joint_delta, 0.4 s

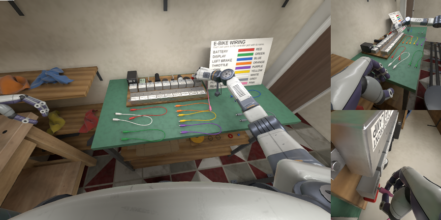R joints 49 33 -35 60 98 -39 -121, 786 -265 74, 87 0 -49, 6 99 11, 1, tips 17 35 105, 19 56 108, 6 46 63, -10 43 56, -22 42 51. L joints 77 95 -80 83 147 -83 -49, 390 479 183, -25 -49 -84, -75 64 -15, 24, tips 15 -28 124, 21 -66 125, 4 -66 125, -12 -67 122, -27 -69 109. Torso joints 675. Base. Camera 124 -4 540, 61 -3 -79, -5 -100 0

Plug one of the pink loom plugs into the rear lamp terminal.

R482503503510501506496499t504519489i504482487m500500500r499501499l500500500 L500498501499499500502499t500500500i500500499m500501500r500500500l500500500 B500500500
